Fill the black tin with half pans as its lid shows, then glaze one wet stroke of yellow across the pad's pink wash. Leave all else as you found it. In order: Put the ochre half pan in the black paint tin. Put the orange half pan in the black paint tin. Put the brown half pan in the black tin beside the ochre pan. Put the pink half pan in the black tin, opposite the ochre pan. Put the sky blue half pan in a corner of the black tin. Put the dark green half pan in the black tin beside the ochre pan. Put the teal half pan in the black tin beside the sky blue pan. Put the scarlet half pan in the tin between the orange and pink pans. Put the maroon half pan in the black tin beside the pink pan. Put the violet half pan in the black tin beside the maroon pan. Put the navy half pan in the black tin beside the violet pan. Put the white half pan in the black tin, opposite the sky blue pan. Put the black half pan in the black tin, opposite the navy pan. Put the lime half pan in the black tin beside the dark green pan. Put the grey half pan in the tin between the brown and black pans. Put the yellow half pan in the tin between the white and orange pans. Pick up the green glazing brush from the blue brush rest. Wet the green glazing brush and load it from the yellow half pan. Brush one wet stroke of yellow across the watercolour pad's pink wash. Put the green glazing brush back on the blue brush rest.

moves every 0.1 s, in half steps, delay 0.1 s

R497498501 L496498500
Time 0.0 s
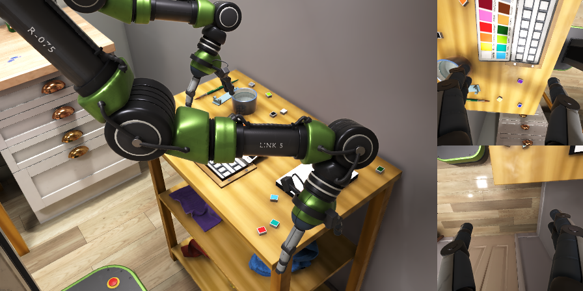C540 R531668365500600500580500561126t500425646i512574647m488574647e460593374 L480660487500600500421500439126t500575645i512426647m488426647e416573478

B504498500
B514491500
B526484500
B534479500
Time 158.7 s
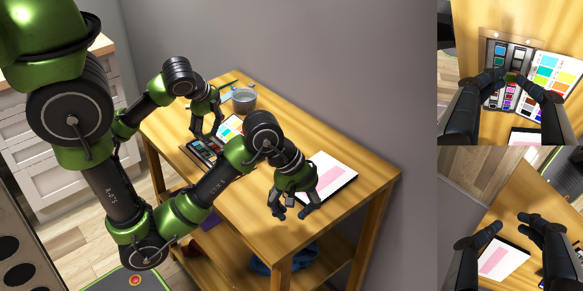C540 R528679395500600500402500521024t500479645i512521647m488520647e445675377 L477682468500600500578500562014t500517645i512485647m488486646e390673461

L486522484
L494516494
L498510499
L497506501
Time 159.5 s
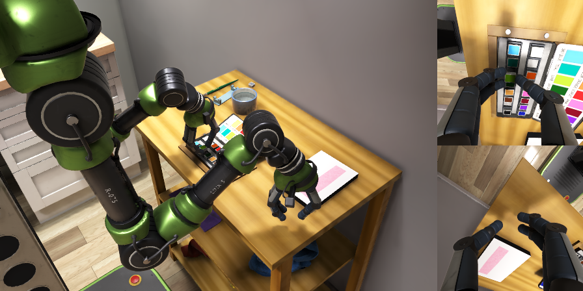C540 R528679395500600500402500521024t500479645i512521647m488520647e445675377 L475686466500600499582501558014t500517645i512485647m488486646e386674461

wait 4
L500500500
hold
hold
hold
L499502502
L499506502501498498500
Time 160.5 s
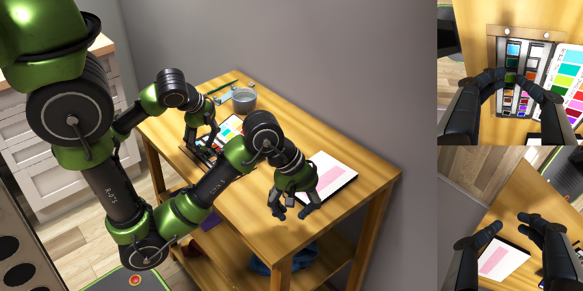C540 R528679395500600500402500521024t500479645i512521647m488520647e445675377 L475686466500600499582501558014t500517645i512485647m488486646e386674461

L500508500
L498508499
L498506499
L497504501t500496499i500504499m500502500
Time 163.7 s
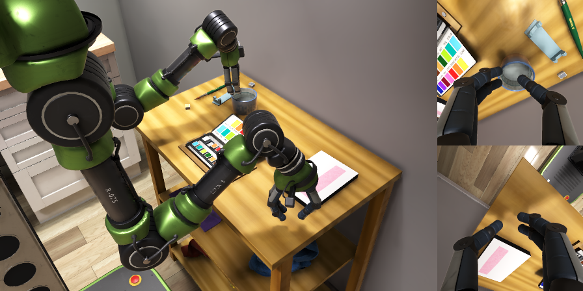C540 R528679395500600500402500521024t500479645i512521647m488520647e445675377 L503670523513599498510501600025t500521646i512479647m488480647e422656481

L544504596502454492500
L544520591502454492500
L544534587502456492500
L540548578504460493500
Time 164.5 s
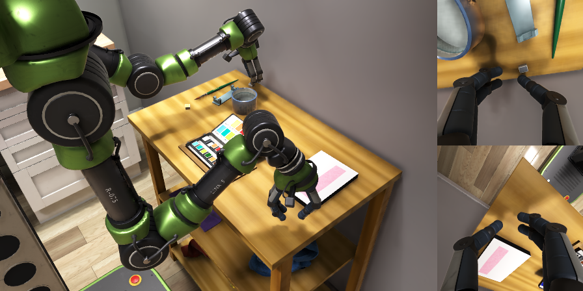C540 R528679395500600500402500521024t500479645i512521647m488520647e445675377 L516681549519598507465500594025t500521646i512479647m488480647e434642492

L502518508
L500512500
hold
L496502498
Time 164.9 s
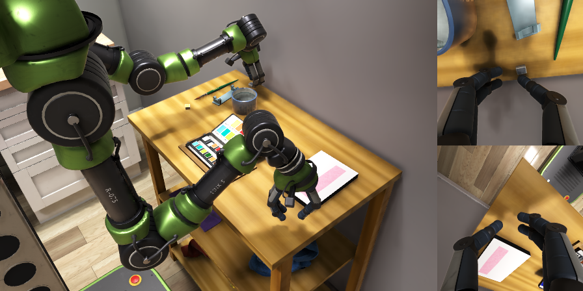C540 R528679395500600500402500521024t500479645i512521647m488520647e445675377 L517685550519598508462500593025t500521646i512479647m488480647e435640493

hold
hold
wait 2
L497508501
L497516501
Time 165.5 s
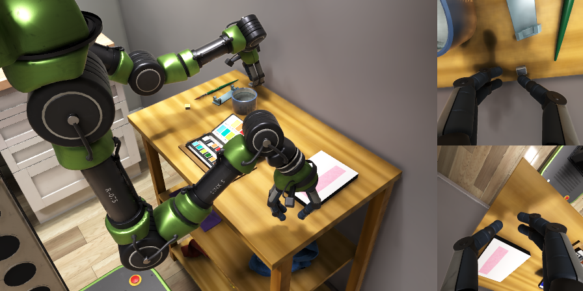C540 R528679395500600500402500521024t500479645i512521647m488520647e445675377 L517685550519598508462500593025t500521646i512479647m488480647e435640493

L497518501
L497514501
L498508499
L496506498
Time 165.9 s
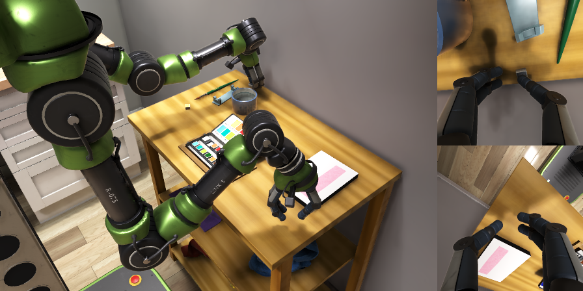C540 R528679395500600500402500521024t500479645i512521647m488520647e445675377 L517688551519598508462500593025t500521645i512479647m488480647e435640493

L492506498
L488506498t500501500
L477506497
L471504496
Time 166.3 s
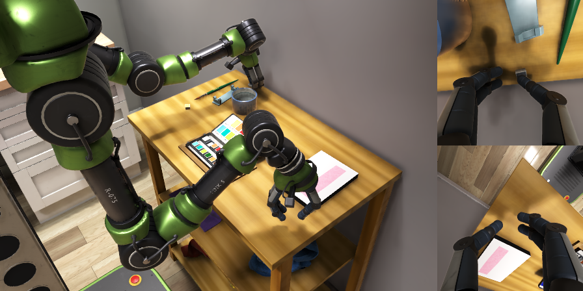C540 R528679395500600500402500521024t500479645i512521647m488520647e445675377 L516688551519598508462499593024t500520645i512479647m488480647e434642493

L471504496t500502501
L475504496498500499500
L483504498
Lt500502501
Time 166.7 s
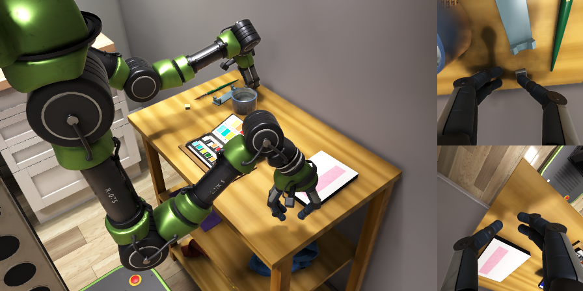C540 R528679395500600500402500521024t500479645i512521647m488520647e445675377 L512688550519598508462499593025t500521645i512479647m488480647e431645492

hold
hold
L496502500t500503501
L496496500
L495490502498498504500
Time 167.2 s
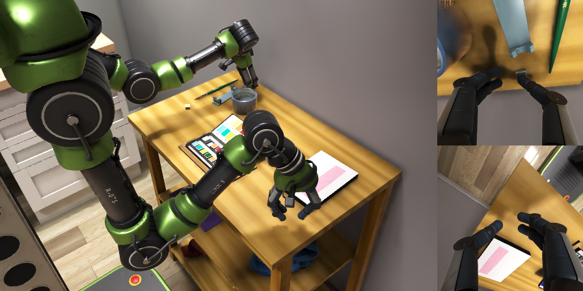C540 R528679395500600500402500521024t500479645i512521647m488520647e445675377 L512688550519598508462500593026t500522645i512479647m488480647e430646492

L494486508495496509500t500502501
L492482516493494517500t500500501
L487484520490494524500t500498500
L487490520489494526500t500498499
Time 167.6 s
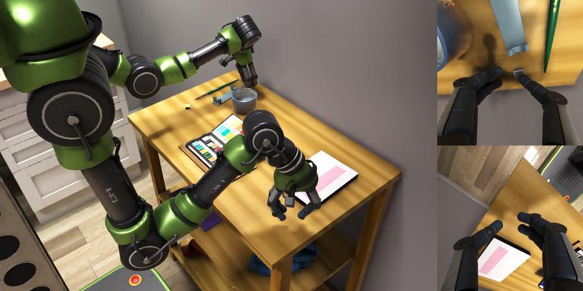C540 R528679395500600500402500521024t500479645i512521647m488520647e445675377 L511686552511599505460500592027t500523647i512479647m488480647e435640495

L486498518489494521500
L490504510493496514500
L493508505
L496508500
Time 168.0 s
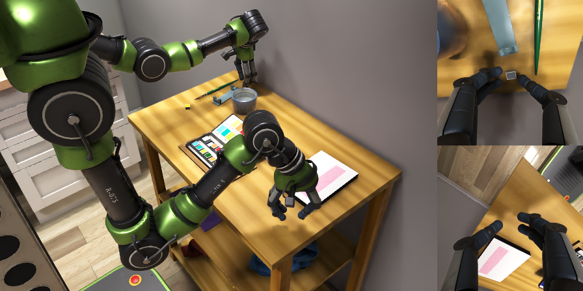C540 R528679395500600500402500521024t500479645i512521647m488520647e445675377 L509687554500600500457500590025t500522645i512479647m488480647e439632499

hold
hold
L498500499
hold
hold
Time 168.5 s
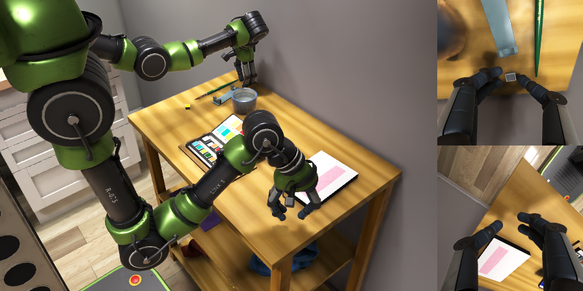C540 R528679395500600500402500521024t500479645i512521647m488520647e445675377 L509687554500600500457500590025t500522645i512479647m488480647e439632499

hold
L497506501500506500500
L495512502500510500500
L495516502500510500500
L496514500
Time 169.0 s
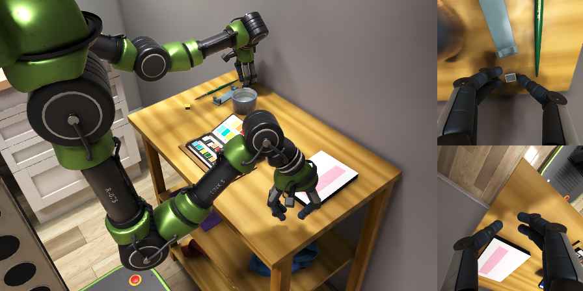C540 R528679395500600500402500521024t500479645i512521647m488520647e445675377 L509689554500600500460500591025t500522645i512479647m488480647e439632498

L498510499
L498506499t500496500i500505500m500505500
L498502499t500495500i500506500
L496502500t500495500i500506500m500505500
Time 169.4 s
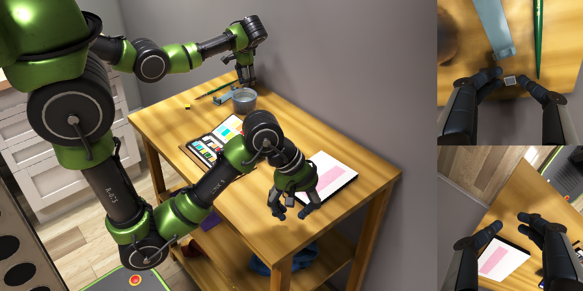C540 R528679395500600500402500521024t500479645i512521647m488520647e445675377 L509691555500600500462500592022t500520645i512481647m488482647e439633498

Li500503500m500501500
Lt500496499i500504499m500503499
Li500504498m500504498
Lt500496499i500504499m500505499
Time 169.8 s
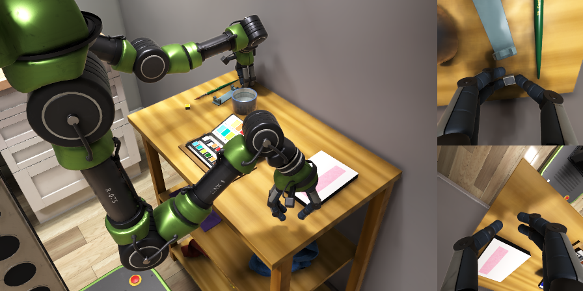C540 R528679395500600500402500521024t500479645i512521647m488520647e445675377 L509691555500600500462500592014t500516645i512485647m488484647e438633498

Li500503499m500505499
hold
L496494498
L496486498
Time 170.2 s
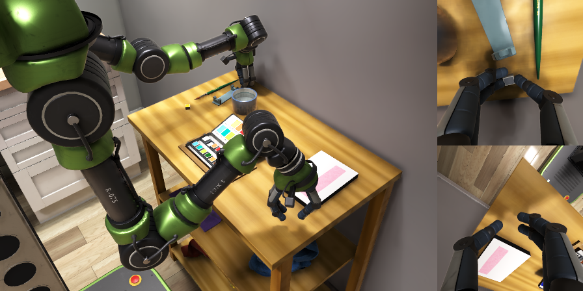C540 R528679395500600500402500521024t500479645i512521647m488520647e445675377 L509691555500600500462500592012t500515645i512488645m488485647e438633498

L497474494500502500500
L497464489500506500500
L493456476500512500500
L489450460500520500500
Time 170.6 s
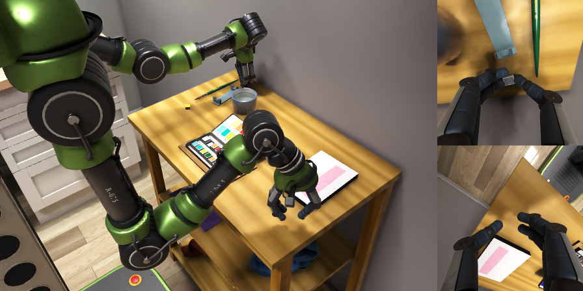C540 R528679395500600500402500521024t500479645i512521647m488520647e445675377 L508687554500600500464500593012t500515645i512488645m488485647e437635497

L485446438500530500500
L480442422500538500500
L477448411500544500500
L477456406500546500500
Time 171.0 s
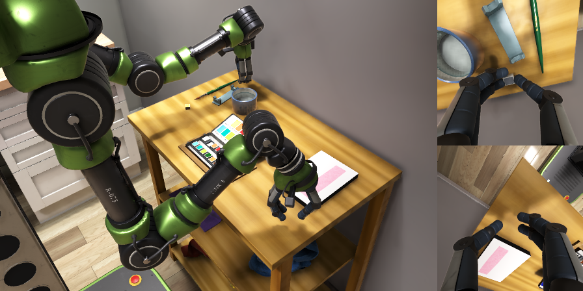C540 R528679395500600500402500521024t500479645i512521647m488520647e445675377 L507678545500600500478500598012t500515645i512488645m488485647e434642492

L476470404499546502500
L479480403499546502500
L478492400500546500500
L478498400500546500500
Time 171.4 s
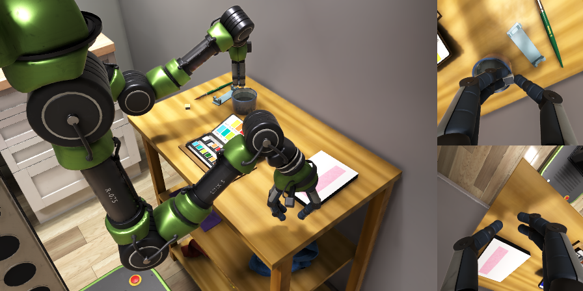C540 R528679395500600500402500521024t500479645i512521647m488520647e445675377 L503672528500600500506500600012t500515645i512488645m488485647e428651483

L476504399500546500500
L477508397497546501500
L477512397497546501500
L477514397498546499500
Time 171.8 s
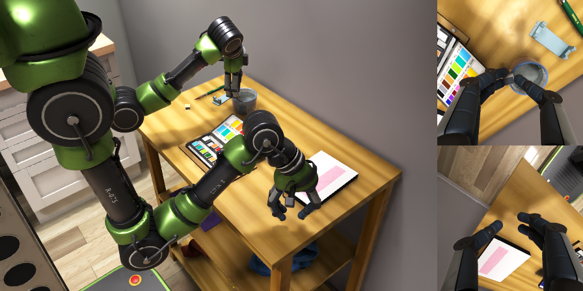C540 R528679395500600500402500521024t500479645i512521647m488520647e445675377 L499673508500600500537500593012t500515645i512488645m488485647e418660473

L477514397500544500500
L477516395500544500500
L478516396500544500500
L478518396498546499500
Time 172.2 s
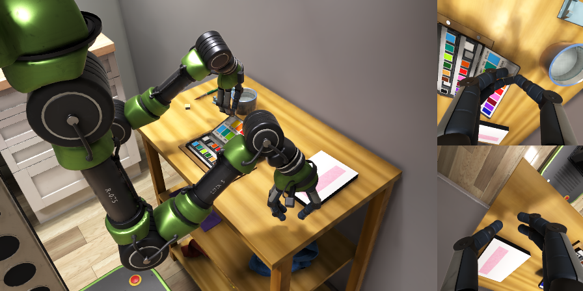C540 R528679395500600500402500521024t500479645i512521647m488520647e445675377 L496676490500600501561499580012t500515645i512488645m488485647e411665466

L477518397498546499500
L476520397497546501500
L476520397499546502500
L477520397500546500500
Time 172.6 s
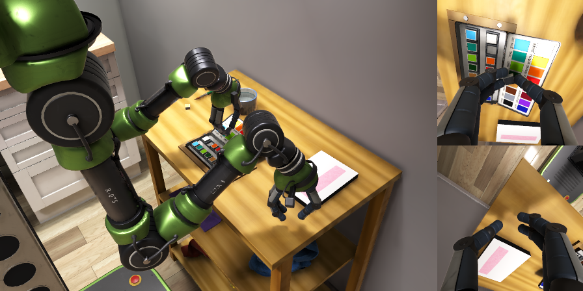C540 R528679395500600500402500521024t500479645i512521647m488520647e445675377 L492679472500600500580500560012t500515645i512488645m488485647e403669461

L477520402500544500500
L478520409498540499500
L482518427498532499500
L488516446498522499500
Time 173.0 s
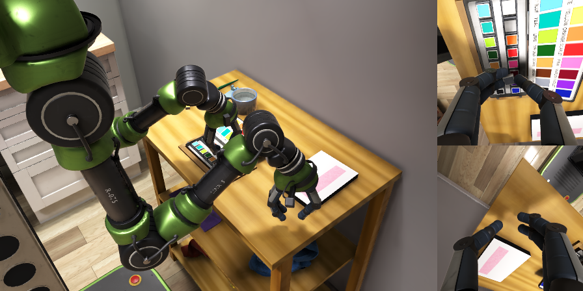C540 R528679395500600500402500521024t500479645i512521647m488520647e445675377 L489683455500600501593500537012t500515645i512488645m488485647e398671458

L493516471498512499500
L496514486
L496510498
hold
